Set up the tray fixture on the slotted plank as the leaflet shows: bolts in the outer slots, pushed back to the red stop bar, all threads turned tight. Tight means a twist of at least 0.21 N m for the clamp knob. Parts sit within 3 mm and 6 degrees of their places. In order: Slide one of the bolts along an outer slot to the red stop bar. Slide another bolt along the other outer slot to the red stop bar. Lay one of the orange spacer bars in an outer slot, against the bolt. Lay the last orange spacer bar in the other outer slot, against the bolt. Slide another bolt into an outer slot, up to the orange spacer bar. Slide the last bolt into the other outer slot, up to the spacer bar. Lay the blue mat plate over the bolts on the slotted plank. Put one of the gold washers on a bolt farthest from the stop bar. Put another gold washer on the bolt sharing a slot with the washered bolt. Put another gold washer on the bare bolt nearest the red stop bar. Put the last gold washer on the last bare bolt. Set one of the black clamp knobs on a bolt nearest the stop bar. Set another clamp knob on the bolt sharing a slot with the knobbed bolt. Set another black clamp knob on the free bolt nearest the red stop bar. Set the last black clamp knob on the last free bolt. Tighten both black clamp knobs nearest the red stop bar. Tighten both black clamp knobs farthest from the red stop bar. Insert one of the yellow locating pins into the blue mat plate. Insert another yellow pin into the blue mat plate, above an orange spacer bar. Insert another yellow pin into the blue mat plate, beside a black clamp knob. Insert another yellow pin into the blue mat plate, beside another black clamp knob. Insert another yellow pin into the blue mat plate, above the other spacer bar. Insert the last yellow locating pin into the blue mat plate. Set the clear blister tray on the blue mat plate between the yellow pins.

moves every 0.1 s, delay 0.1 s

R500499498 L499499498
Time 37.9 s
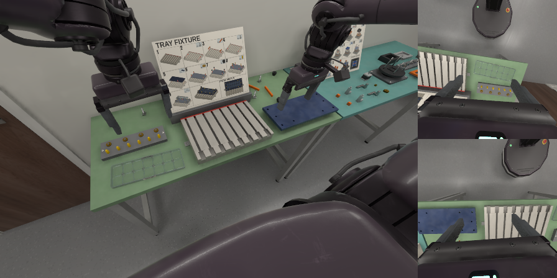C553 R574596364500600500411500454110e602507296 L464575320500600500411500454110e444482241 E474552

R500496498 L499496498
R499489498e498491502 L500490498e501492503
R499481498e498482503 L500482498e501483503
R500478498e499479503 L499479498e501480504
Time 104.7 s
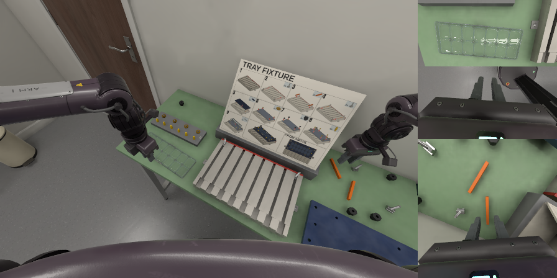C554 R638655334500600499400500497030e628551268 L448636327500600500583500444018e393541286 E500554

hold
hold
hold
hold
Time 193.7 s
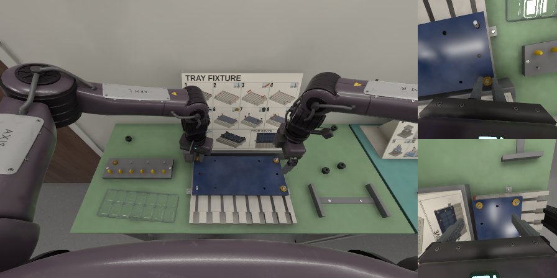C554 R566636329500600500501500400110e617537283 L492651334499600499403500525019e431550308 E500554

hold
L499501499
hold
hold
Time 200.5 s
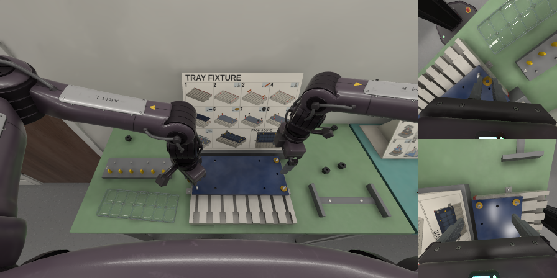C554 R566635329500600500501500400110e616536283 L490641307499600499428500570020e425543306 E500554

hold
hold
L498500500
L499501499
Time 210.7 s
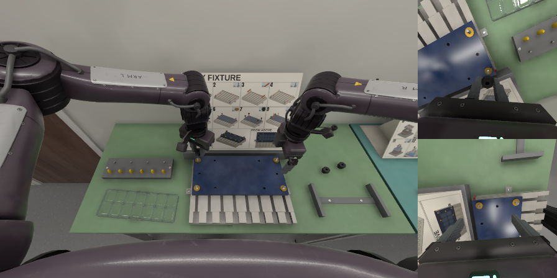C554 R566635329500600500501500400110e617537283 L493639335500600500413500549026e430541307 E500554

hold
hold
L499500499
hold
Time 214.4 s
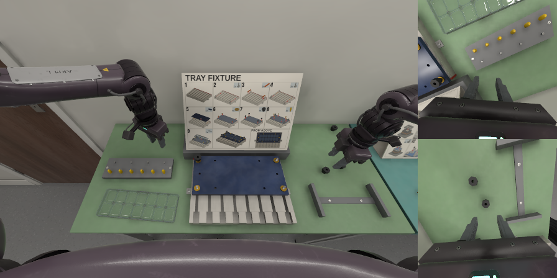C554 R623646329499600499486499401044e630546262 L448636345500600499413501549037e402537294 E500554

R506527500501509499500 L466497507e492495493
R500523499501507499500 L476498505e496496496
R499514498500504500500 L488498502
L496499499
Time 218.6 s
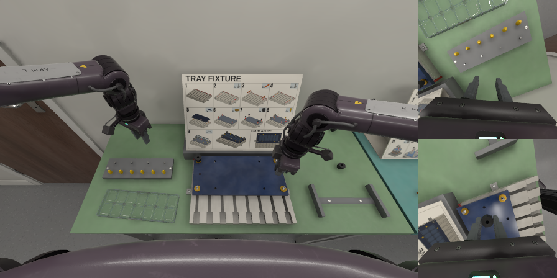C554 R558641318500600500475500403025e618544284 L438636347500600499413500549037e399536291 E500554

R441499489e461501539
R441499489e456499538
R441498489
R441498489e448497531
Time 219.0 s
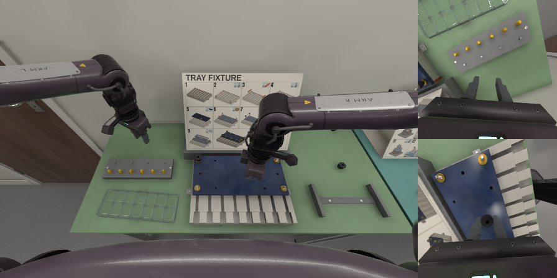C554 R532640313500600500475500403025e599544300 L438636347500600500413500549037e399536291 E500554

R442499489e445493526
R442499489e444498521
R442499488e443503516
R444499489e444494511
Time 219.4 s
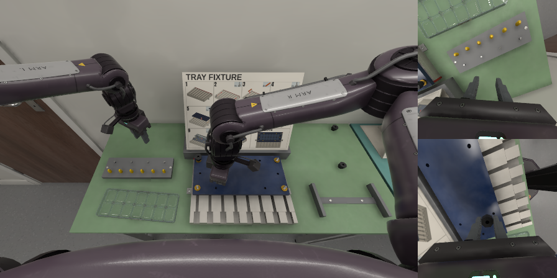C554 R506639308501600500475500403025e574542310 L438635347500600499413501549037e400536291 E500554

R455499491e454493505
R468499493e467497501
R485499496e484501500
R497498499
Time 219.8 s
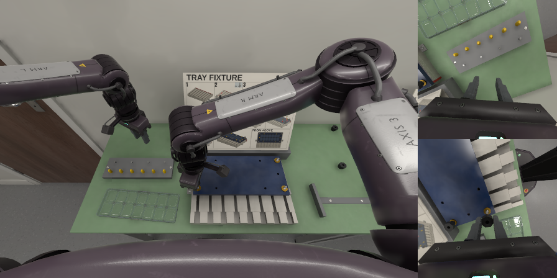C554 R491639305501600500475501403025e559540311 L438636347500600499413501549037e400536291 E500554

hold
hold
hold
hold
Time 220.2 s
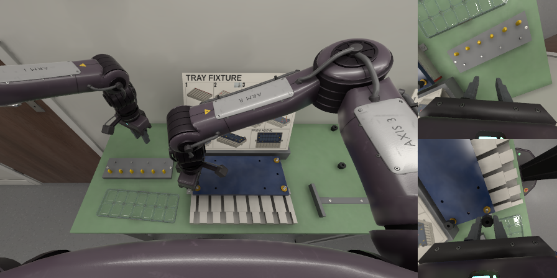C554 R491640305500600500475500403025e558541311 L438636347500600499413501549037e400536291 E500554

R502500499
hold
hold
hold
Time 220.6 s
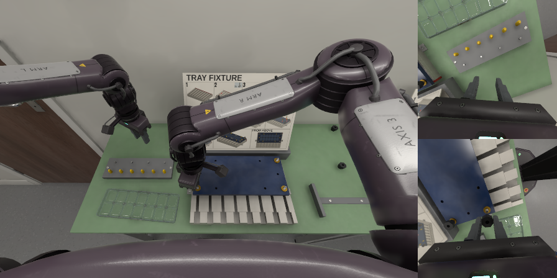C554 R491640306500600500475500403025e558541311 L438636347500600499413501549037e400536291 E500554

hold
hold
R503510498
R506520498
R505517498
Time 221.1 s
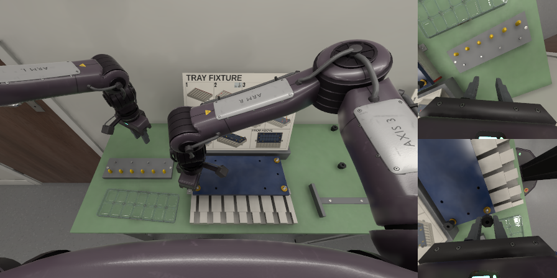C554 R492643305500600500475500403025e559543311 L438636347500600499413501549037e400536291 E500554

R502509499500500501500
R501504499
hold
hold
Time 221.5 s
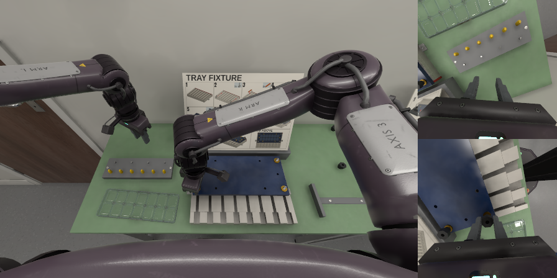C554 R493647305500600500475500403025e559545311 L438636347500600499413501549037e400536291 E500554

R501502499
R501505499500500500513
R501504499
hold
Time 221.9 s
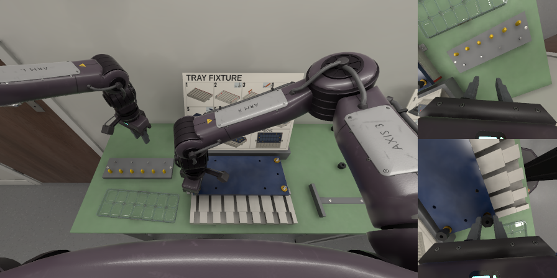C554 R493649305500600500475500403025e558546311 L438636347500600499413501549037e400536291 E500554

hold
hold
hold
R501499499 L501499497
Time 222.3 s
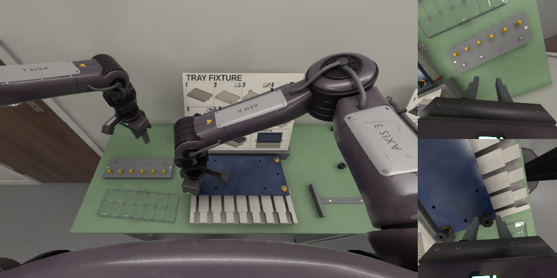C554 R493649305500600500475500403038e558546311 L438636347500600499413501549037e400536291 E500554

R501494499 L501499487
R501488499 L501499476
R501484498 L501498465
R501483498 L501498460
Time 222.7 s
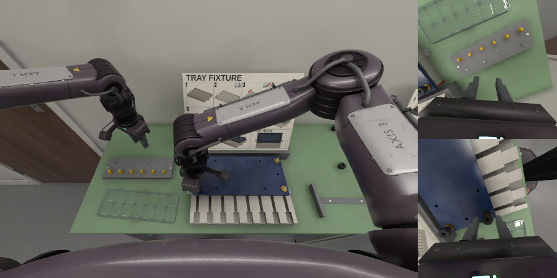C554 R493644305500600500475500403038e559544311 L438636338500600500413500549037e394536286 E500554

R500486499 L501499466
R501490500 L501500476
R502494500 L501500489
L501499497
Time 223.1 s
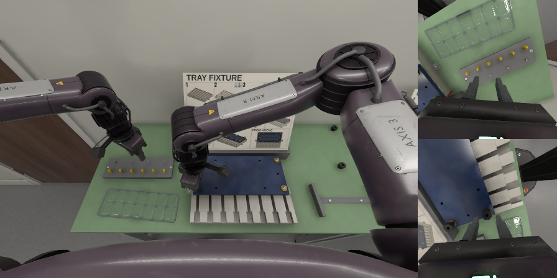C554 R493640306500600500475500403038e561542311 L438636328500600500413500549037e389537281 E500554

hold
hold
L501499498
hold
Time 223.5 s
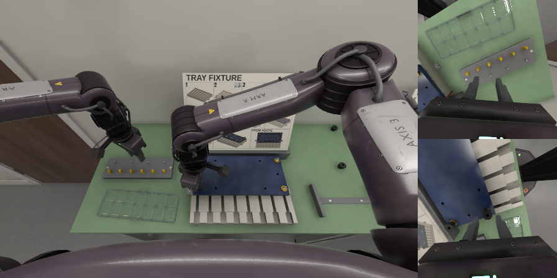C554 R493640305500600500475500403038e560542311 L438636327500600499413501549037e389537280 E500554

L502499498
hold
hold
hold
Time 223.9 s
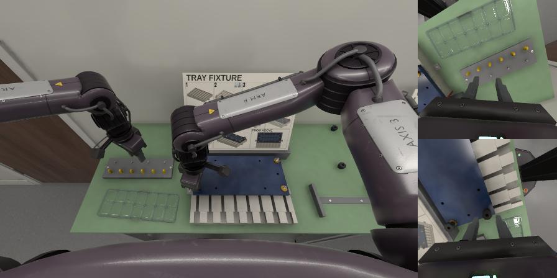C554 R493640305500600500475500403038e560542311 L438636327500600499413501549037e389537280 E500554

B500497500
B501488500
B502475500
B504462500
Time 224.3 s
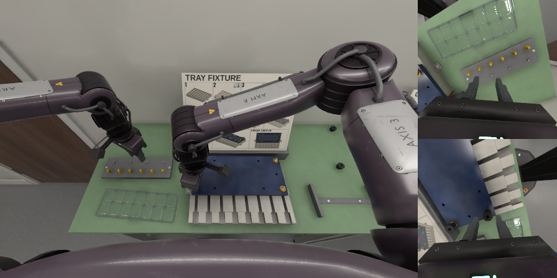C554 R494640305500600500475500403038e564542311 L440636328501600500413501549037e392537281 E500554

L507498499 B505451500
Le502496501 B505444500
B505440500
B506440500
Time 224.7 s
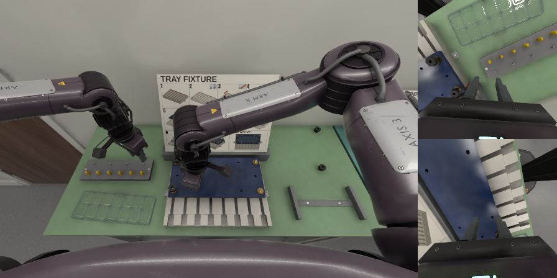C554 R493640305500600500475500403038e561541311 L439635327500600499413500549037e390536281 E500554

B506442500
B505447500
B504456500
B503466500
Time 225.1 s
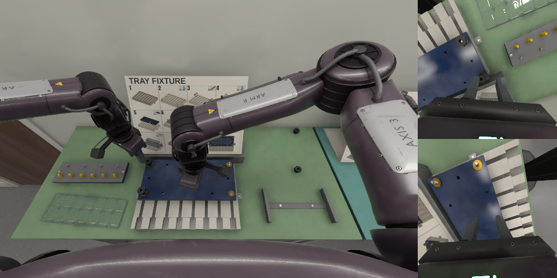C554 R492640305499600500475500403038e559542311 L438635327500600499413500549037e388536280 E500554

B502477500
B501490500
hold
hold
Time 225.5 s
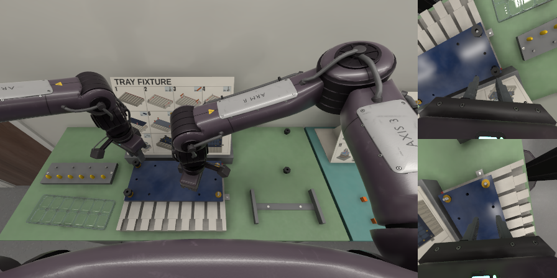C554 R492640305499600500475500403038e559542311 L438635327500600499413500549037e388536280 E500554

R517499502500504501506 B500499500
R540499506501509502500
R557499509501513503500
R563500510501514503500e562497484
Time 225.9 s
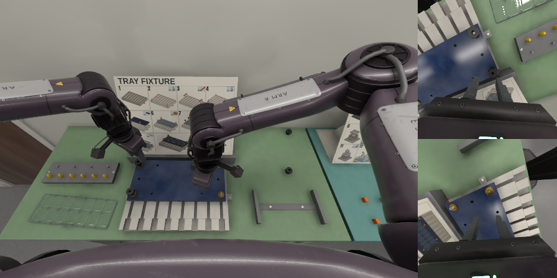C554 R507639308497600501464500407038e577542309 L439635327500600499413501549037e390536281 E500554

R561500510502515502500e562496478
R558498509502515502500e558499472
R559498509502515502500e557500465
R561500511502515502500e555502459
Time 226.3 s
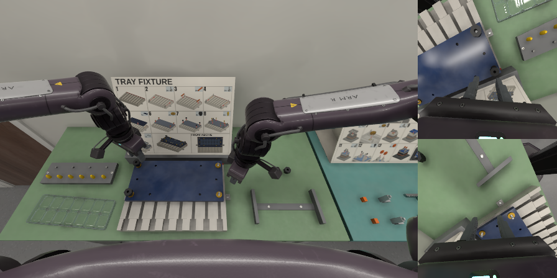C554 R534639313494600505443501418044e604541297 L438635327500600499413501549037e389536280 E500554

R562500514502515502500e547503457
R560500519502515502500e537504459 L502499499
R555499527502516502500e526504466
R549498537502516502500e515503479
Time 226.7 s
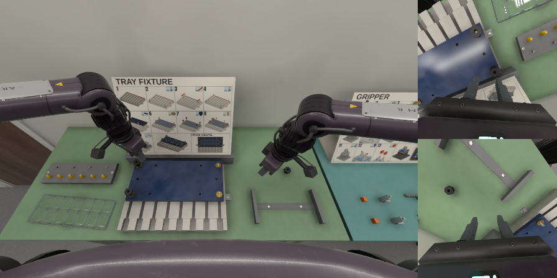C554 R562639325491599510423500436044e621542279 L438635327500600499413500549037e389536281 E500554

R541499545503516502500e504502494
R536500551503516501500
R533500552503515501500
R531498553503515501500
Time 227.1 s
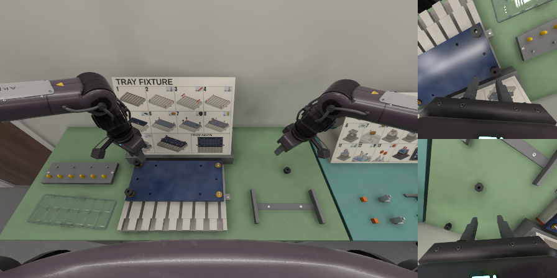C554 R576640345492599515412500453044e622543278 L438636327500600499413500549037e389536281 E500554

R532498554503515501500
R532499553504515500500e480500525
R531502552504515500500
R528507548504516500500
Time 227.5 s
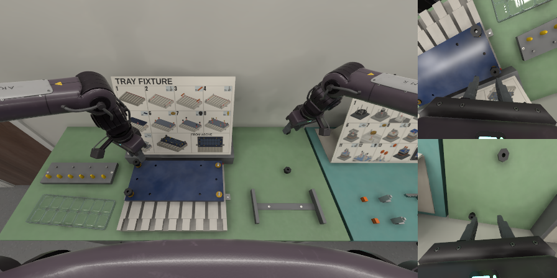C554 R590639369495598521403500475044e614543288 L438635327500600499413500549037e389536280 E500554

R520518535503515500500
R512528520502513500500
R505530508501510500500
R501527501501508500500
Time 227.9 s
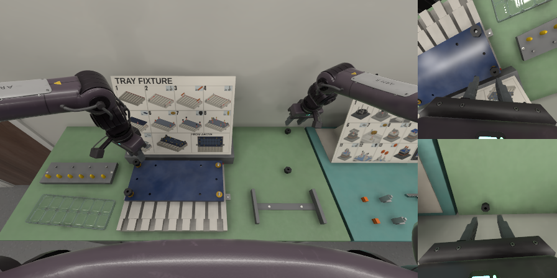C554 R597650380499597524400500495044e606551295 L438635327500600499413500549037e389536280 E500554

R499516499
R499505498
hold
hold
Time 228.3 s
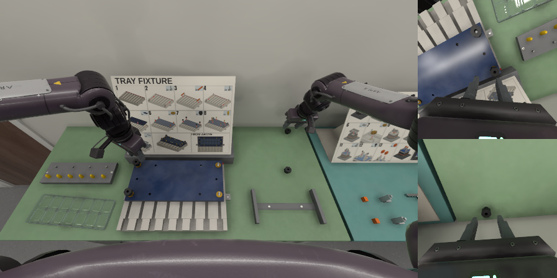C554 R597654380500597524400500498044e606554296 L438635327500600499413500549037e389536280 E500554

R499499499500501500500
hold
R500506499
R502519500
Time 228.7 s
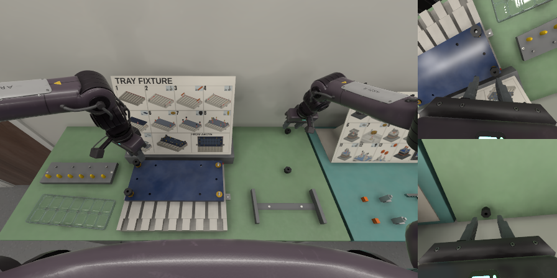C554 R597655381500597524400500499044e605555296 L438635327500600499413500549037e389536280 E500554

R502523500
R501516499
R500507499500500500460
R500502498500500499460
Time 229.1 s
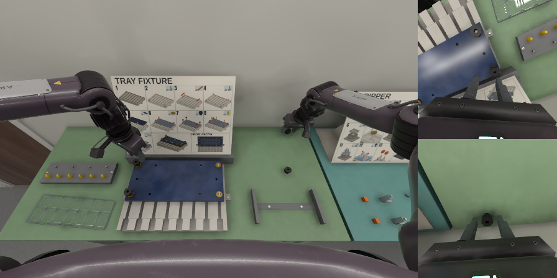C554 R598663381500597524400500499044e602560297 L438635327500600499413500549037e389536280 E500554

R499499498500500499460
hold
R500498499500500500464
R500499499e493498504
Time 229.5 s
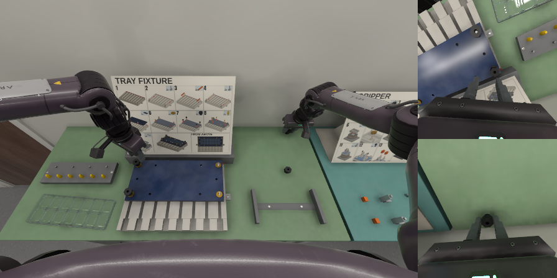C554 R598663381501597524400501499027e602560298 L438635327500600499413500549037e389536280 E500554

Re494500503
hold
hold
hold
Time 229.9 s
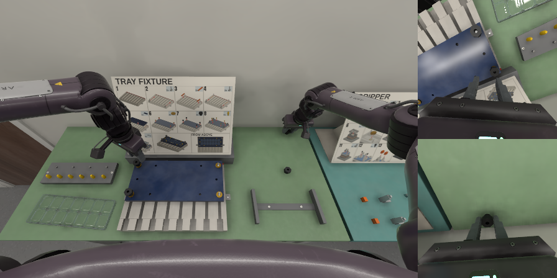C554 R598664381500597524400501499027e601560298 L438635327500600499413500549037e389536280 E500554

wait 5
R499498498
hold
hold
R499499498
hold
R500496498
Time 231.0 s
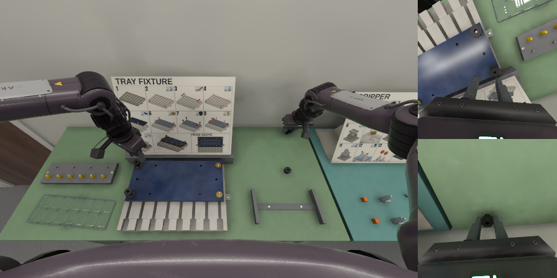C554 R597664381501597524400501499027e601560298 L438635327500600499413500549037e389536280 E500554

R500482498500499500500
R499467498500497500500
R498458496500496501500
R495457492500496501500e511476493
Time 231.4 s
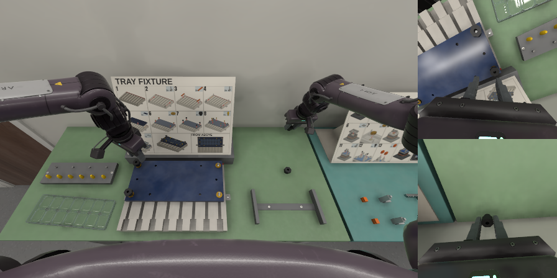C554 R597652380499597524400500496027e606553295 L438635327500600499413500549037e389536280 E500554

R488464479500495500500e517476486
R479473465500493500500
R473486453500493500500
R469495447499493500500
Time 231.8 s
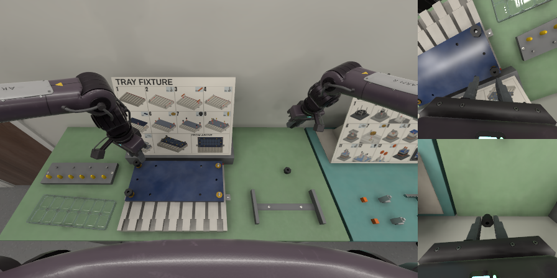C554 R589640367497597524401501486027e617545285 L438636327500600499413500549037e389536280 E500554

R467499445499493500500
R466501445499493500500e513500481
R466501444500493501500e511499482
R465500445500493501500
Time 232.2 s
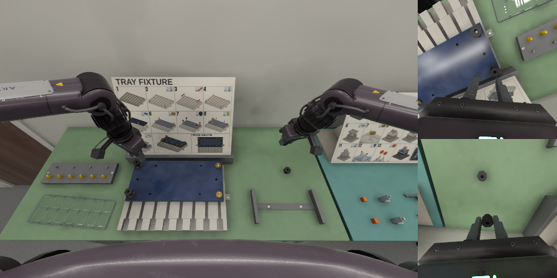C554 R575640343495597524403501476027e624545274 L438636327500600499413500549037e389536281 E500554

R461499450499493500500
R454499457499493500500
R446500472499492500500
R440499488500492500500e469495544
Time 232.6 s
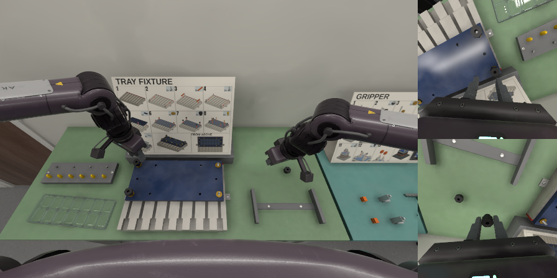C554 R555640325492597523406501465027e622546279 L438635328500600500413500549037e389536281 E500554

R437499501500493500500e458496551
R437498509499493500500e452497548
R438498512500493501500e447499543
R441498511501493501500
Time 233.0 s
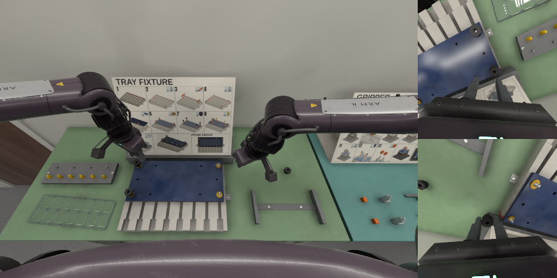C554 R528639327490597521411501455027e602544298 L438636327500600499413501549037e389536280 E500554

R450497508500494501500
R464498505500496500500
R482499503
R496499501
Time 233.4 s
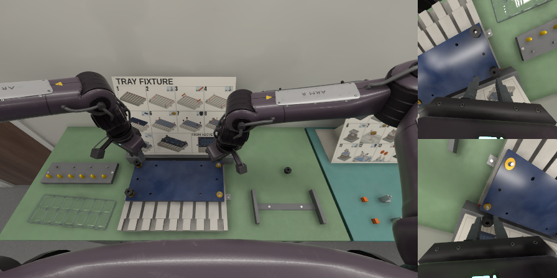C554 R511639330489597520414501450027e587545306 L439635327500600499413501549037e390536280 E500554

hold
hold
hold
R500499499
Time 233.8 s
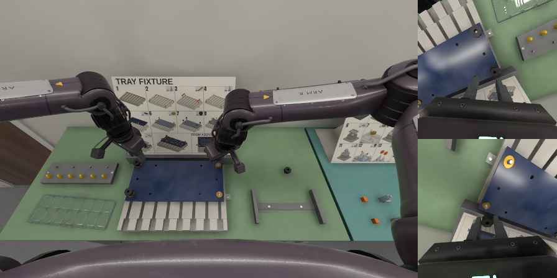C554 R511639330488597521414500450027e587545306 L438635327500600499413500549037e389536281 E500554

hold
R501499500
hold
hold
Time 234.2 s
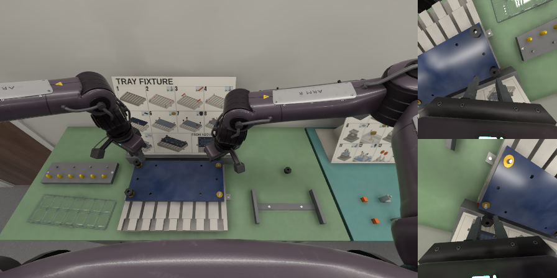C554 R511639331489597520414500450027e587545306 L438635327500600499413501549037e389536280 E500554

hold
R505511495
R507521491e503510499
R506518493500500501500e503508500
R503509498
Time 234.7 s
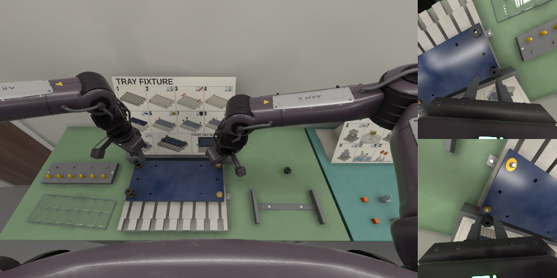C554 R512645328489597520414500450027e588548306 L438636327500600499413501549037e390536281 E500554

R501503499
R501502499
hold
hold
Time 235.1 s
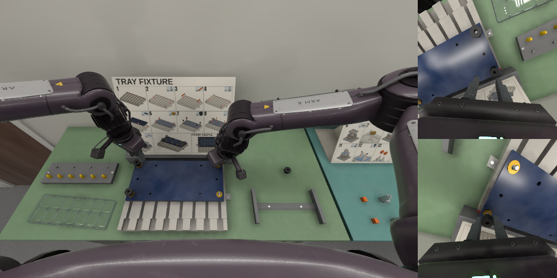C554 R513646329488597521414500450027e588548306 L438636327500600499413501549037e389536281 E500554

R501499499
R501496499
hold
R500498499
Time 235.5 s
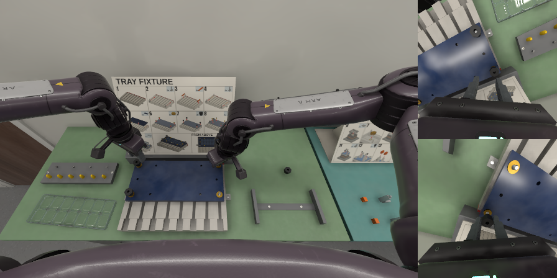C554 R513645329488597520414500450027e589548306 L438636327500600499413501549037e390536280 E500554

R500500498
R500502498
R501503499
R501502500
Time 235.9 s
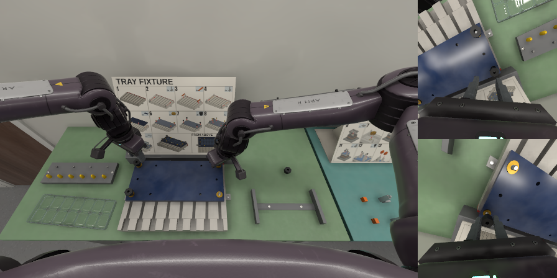C554 R512646329488597520414500449027e588549306 L438636327500600499413501549037e389536281 E500554

R501502499
hold
hold
R502499499
R502496499
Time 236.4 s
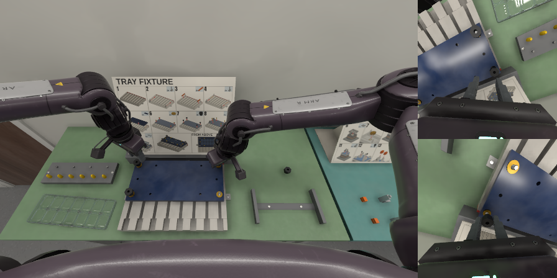C554 R512646329488597521414500450027e588549306 L438636327500600499413501549037e390536281 E500554

hold
R501498499
R501500499
R501502499
